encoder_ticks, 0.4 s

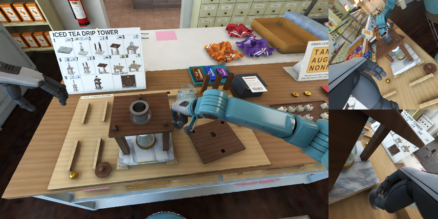R joints 57 39 -69 114 35 -66 40, 485 -99 827, 0 0 -100, 86 51 0, 7, tips 16 35 124, 24 58 125, 6 56 125. L joints 79 69 -60 100 112 -76 -46, 469 304 1003, 0 0 -100, -26 96 0, 66, tips 15 -6 124, 24 -87 125, 6 -87 125. Torso joints 271. Base. Camera 158 -7 1320, 63 -6 -78, -10 -100 0
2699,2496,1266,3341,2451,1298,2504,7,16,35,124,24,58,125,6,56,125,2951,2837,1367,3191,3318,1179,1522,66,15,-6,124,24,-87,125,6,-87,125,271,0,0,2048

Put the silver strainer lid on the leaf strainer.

2827,2499,1318,3416,2590,1165,2519,0,17,52,118,22,49,122,6,49,122,2951,2837,1366,3190,3318,1179,1521,66,15,-5,124,24,-87,125,6,-87,125,271,0,0,2048
